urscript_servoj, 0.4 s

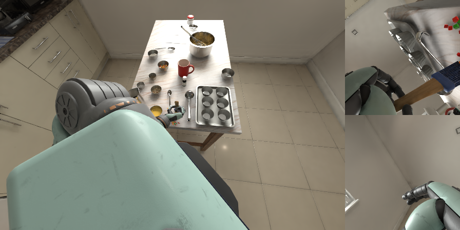R joints 121 51 -76 111 -152 79 -34, 495 53 1396, 50 83 -25, 85 -53 -8, 81, tips 13 -10 103, 18 89 104, 3 90 105. L joints -48 15 -15 136 -71 -19 2, 262 301 914, 68 71 -19, -71 70 3, 6, tips 15 -26 90, 15 -50 91, 5 -37 55. Torso joints 306. Head 52 60. Camera 64 52 1416, 25 39 -89, 78 -62 -5
servoj([2.1191, 0.8956, -1.3221, 1.9394, -2.6456, 1.3747, -0.6006]) # right
rq_move(0) # right
set_thumb([0.013, -0.010, 0.103]) # right
set_index([0.018, 0.089, 0.104]) # right
set_middle([0.003, 0.090, 0.105]) # right
servoj([-0.8381, 0.2609, -0.2699, 2.3711, -1.2465, -0.3394, 0.0373]) # left
rq_move(237) # left
set_thumb([0.015, -0.026, 0.090]) # left
set_index([0.015, -0.050, 0.091]) # left
set_middle([0.005, -0.037, 0.055]) # left
set_torso([0.306])
set_head([0.9001, 1.0516])

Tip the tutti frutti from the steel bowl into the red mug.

servoj([2.1179, 0.8940, -1.3230, 1.9389, -2.6471, 1.3745, -0.5996]) # right
servoj([-0.7723, 0.4654, -0.3753, 2.3720, -1.2199, -0.5946, 0.2308]) # left
rq_move(255) # left
set_thumb([0.015, -0.030, 0.089]) # left
set_index([0.016, -0.047, 0.090]) # left
set_middle([0.005, -0.037, 0.054]) # left
set_head([0.8992, 1.0503])
